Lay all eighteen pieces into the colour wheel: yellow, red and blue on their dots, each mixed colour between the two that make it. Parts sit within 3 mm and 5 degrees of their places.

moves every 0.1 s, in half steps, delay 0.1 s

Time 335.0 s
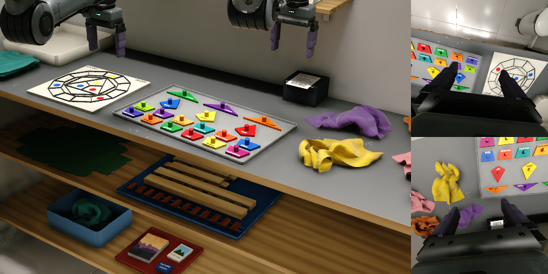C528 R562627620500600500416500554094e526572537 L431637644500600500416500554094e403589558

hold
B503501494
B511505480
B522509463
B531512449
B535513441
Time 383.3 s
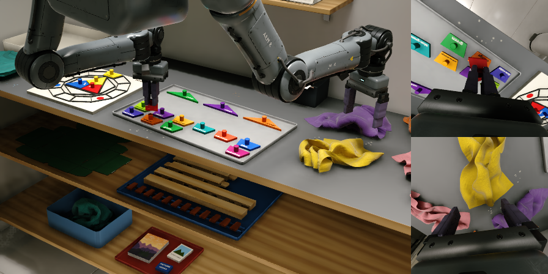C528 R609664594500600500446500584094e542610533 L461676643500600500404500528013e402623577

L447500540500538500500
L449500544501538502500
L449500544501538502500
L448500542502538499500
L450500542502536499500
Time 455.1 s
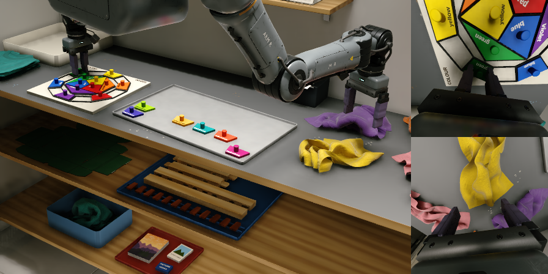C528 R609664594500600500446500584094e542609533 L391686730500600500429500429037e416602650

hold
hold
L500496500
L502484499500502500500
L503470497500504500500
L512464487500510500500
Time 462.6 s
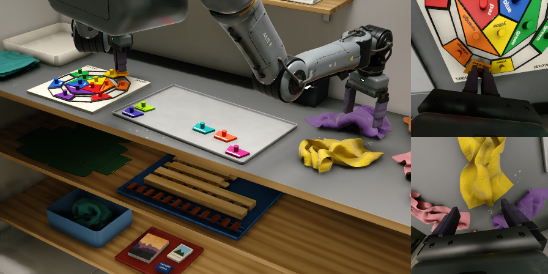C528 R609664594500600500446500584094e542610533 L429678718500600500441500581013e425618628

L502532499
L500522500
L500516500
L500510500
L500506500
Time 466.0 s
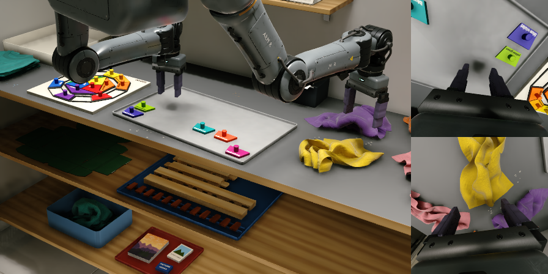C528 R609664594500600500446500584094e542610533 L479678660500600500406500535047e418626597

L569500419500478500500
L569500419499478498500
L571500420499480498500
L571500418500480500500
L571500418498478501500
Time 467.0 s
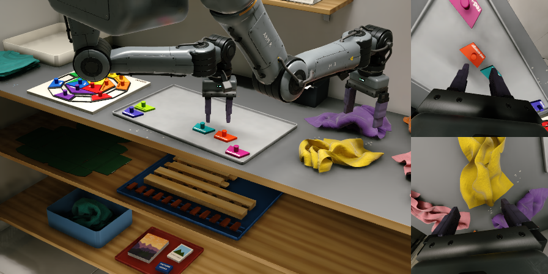C528 R609664594500600500446500584094e542610533 L514680619500600500400500497047e429626600

L518514480499492498500
L505506491
hold
hold
hold
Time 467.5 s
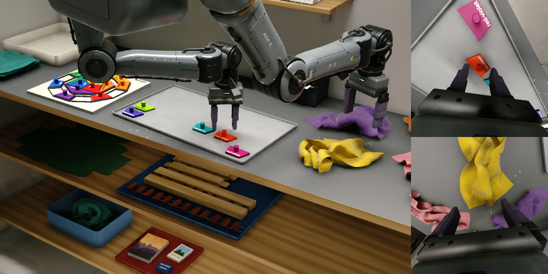C528 R609664594500600500446500584094e542610533 L517682616500600500400500492047e434626597

hold
L502520499500500500460
L502538499500500500460
L499530498500500500460
L500512500500500500460
L499502503500500500471
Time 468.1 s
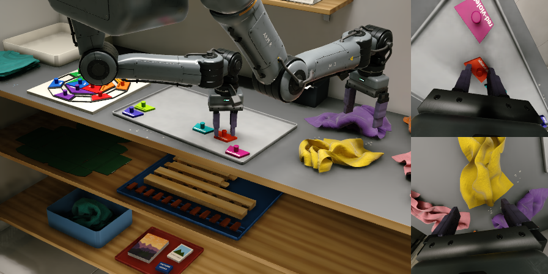C528 R609664594500600500446500584094e542610533 L517688615500600500400500492029e435626593

L500500500
hold
hold
hold
hold
L498484501500502500500
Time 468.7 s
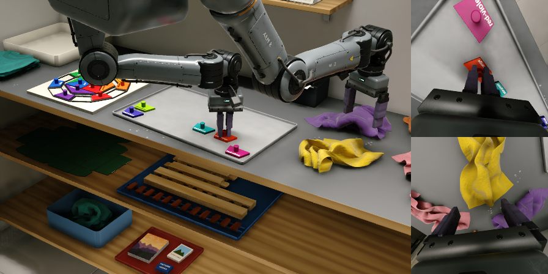C528 R609664594500600500446500584094e542610533 L517688615500600500400500492013e435626593

L495468504501504502500
L486458514501512502500
L475456523500520500500
L456464535500528500500
L438476549500532500500
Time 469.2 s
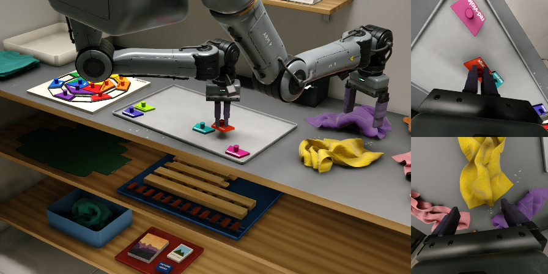C528 R609664594500600500446500584094e542610533 L513679619500600500400500504013e427626601

L427488559498534501500
L424496563500534500500
L423500565500534500500
L421500566501536502500e460498481
L421500566501536502500e467498481
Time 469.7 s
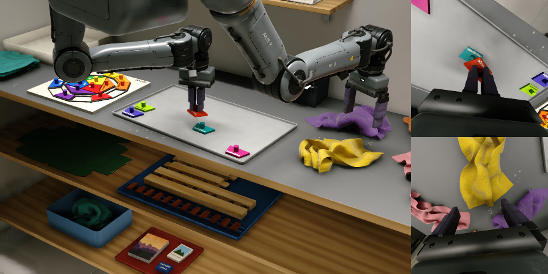C528 R609664594500600500446500584094e542610533 L495676634500600500405501532013e415626597

L423500565501534502500e477498475
L422500563500534500500e486498469
L422500563502534499500
L423500565503536501500
L423500565501536502500
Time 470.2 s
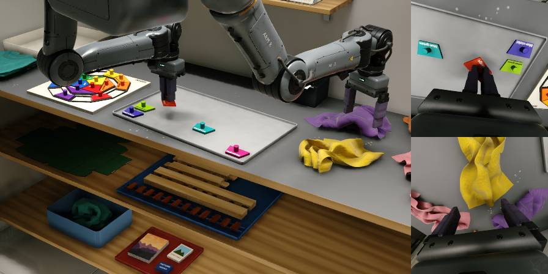C528 R609664594500600500446500584094e542610533 L473676652500600500421501562013e410626589

L423500565500534500500
L421500566500534500500
L421502566501534502500
L423500565503536501500
L423498565503536501500
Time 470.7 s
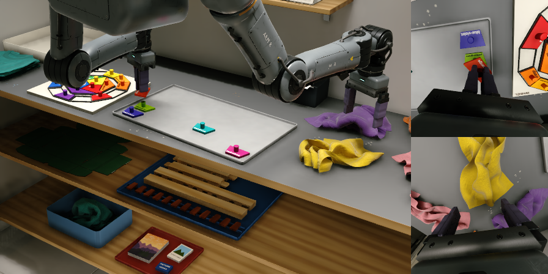C528 R609664594500600500446500584094e542610533 L449676672500600500449500586013e418626589

L424500563500534500500
L430502558500532500500
L442502549501530502500
L459508533501524502500
L474514521500516500500
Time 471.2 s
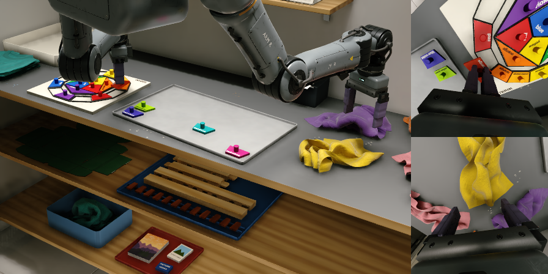C528 R609664594500600500446500584094e542610533 L430677687500600500477500597013e422626598

L488512509500508500500
L497504503
hold
hold
hold
L503516501
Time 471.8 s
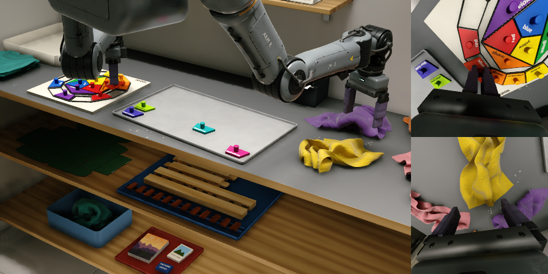C528 R609664594500600500446500584094e542610533 L428679689500600500483500599013e422626599

L503530501
L503530501
L500524500
L500516500
L500510500
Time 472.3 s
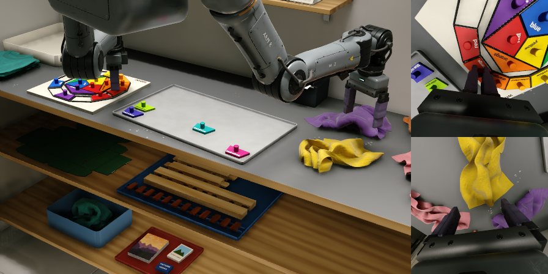C528 R609664594500600500446500584094e542610533 L428685689500600500483500598013e423626599

L500506500
hold
hold
L500500500500502500534
hold
hold
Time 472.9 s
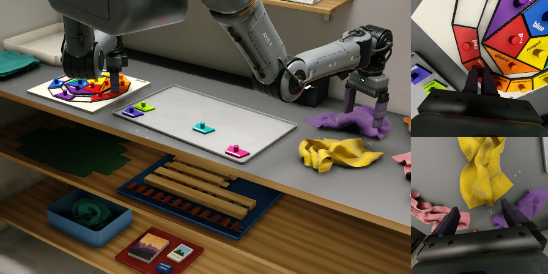C528 R609664594500600500446500584094e542610533 L428686689500600500483500599013e423626599

hold
hold
hold
hold
hold
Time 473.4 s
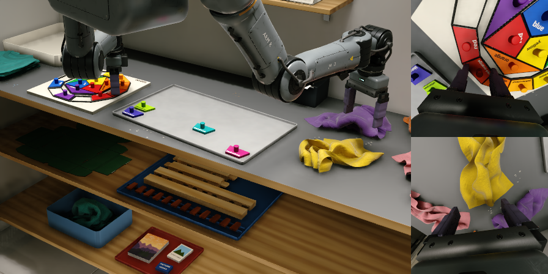C528 R609664594500600500446500584094e542610533 L428686689500600500484500599047e423626599

L500492500500498500500
L502478499500496500500
L508466493500492500500
L518460480500484500500
L535470463500476500500
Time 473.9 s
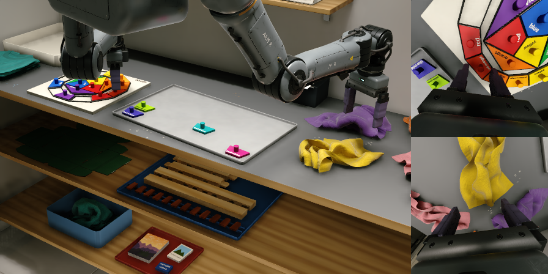C528 R609664594500600500446500584094e542610533 L429680688500600500479500598047e423626598

L552488447500470500500
L567498435500466500500
L574500425500464500500
L577502422500464500500
L577502424499464498500e464496475
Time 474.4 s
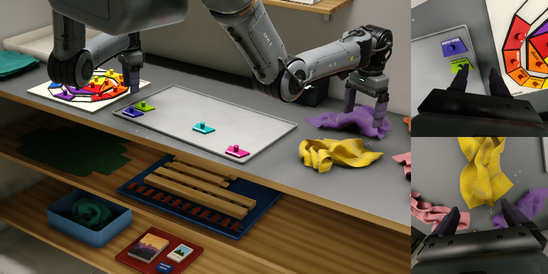C528 R609664594500600500446500584094e542610533 L446678671499600501450499587047e418626587

L577500424499464498500e465494488
L577500424500466500500
L577500424500466500500
L577500424499464498500
L577500424499464498500
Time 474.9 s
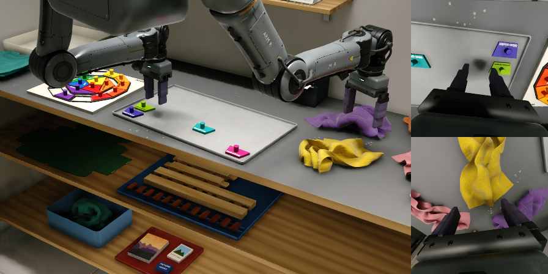C528 R609664594500600500446500584094e542609533 L469678648500600501422499562047e406625586

L579500423497466499500
L579500423497466499500
L578498426500464500500
L577500424500464500500
L577500424499464498500
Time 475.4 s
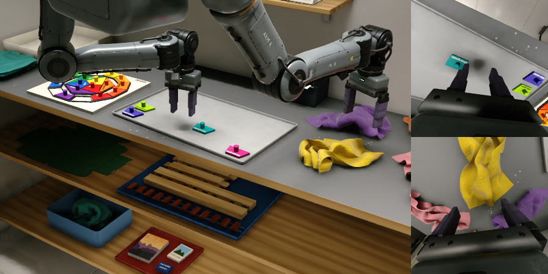C528 R609664594500600500446500584094e542609533 L489678628499600501407499536047e407625595

L579500423499464498500
L579498423499464498500
L580498425500464500500
L579500423500466500500
L573504428499466498500
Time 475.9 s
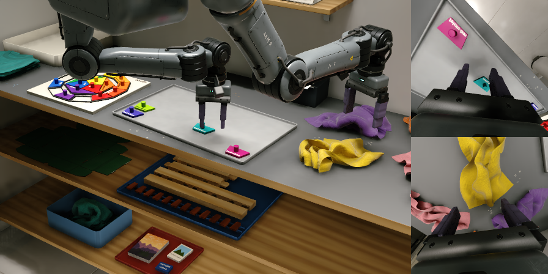C528 R609664594500600500446500584094e542609533 L510678607499600501400499502047e423626602

L563512436497466499500
L549518450497472499500
L533520465500480500500
L519516482500488500500
hold
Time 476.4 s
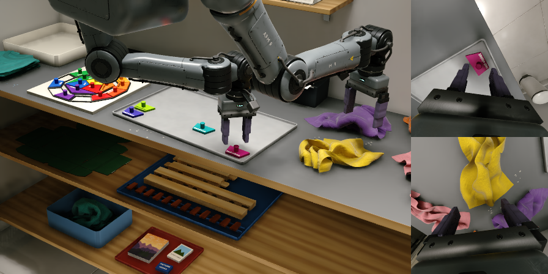C528 R609664594500600500446500584094e542609533 L524682593499600500403499476047e440625595

hold
hold
hold
hold
L500518500502500499460
L497536499500500500460
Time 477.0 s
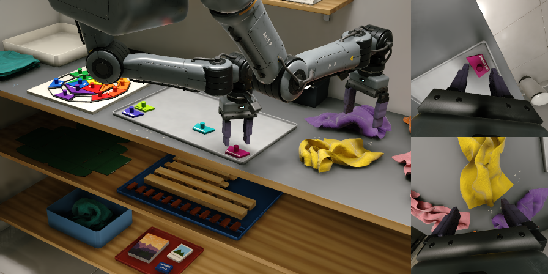C528 R609664594500600500446500584094e542609533 L525682593500600500403500476047e441625593

L497528497500500500460
L499512498
L501502502500500500460
L501500502500500500472
hold
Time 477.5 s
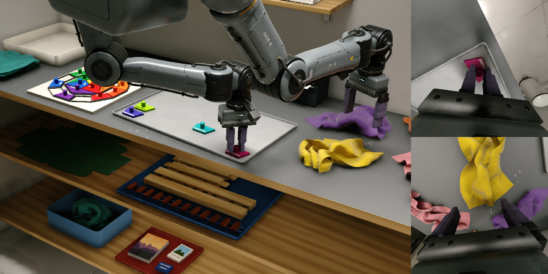C528 R609664594500600500446500584094e542609533 L524688593500600500403500476014e440625589

hold
hold
hold
L500484500500502500500
L497468503500506500500
L490460513500514500500
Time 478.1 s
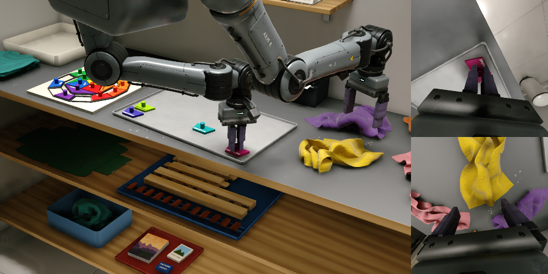C528 R609664594500600500446500584094e542609533 L524684593500600501402500478013e440625592

L483456522498522501500
L468464534498530501500
L456474547500536500500
L447488556500538500500
L444496559500538500500
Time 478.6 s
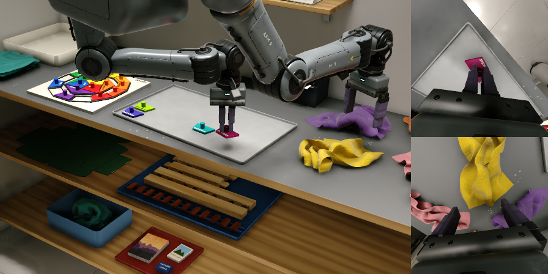C528 R609664594500600500446500584094e542609533 L516676602500600500400500503013e432625601

L441500558500538500500e445502507
L441500558501538502500e448500504
L441500558501538502500e448498493
L439502557500538500500
L438502555500538500500
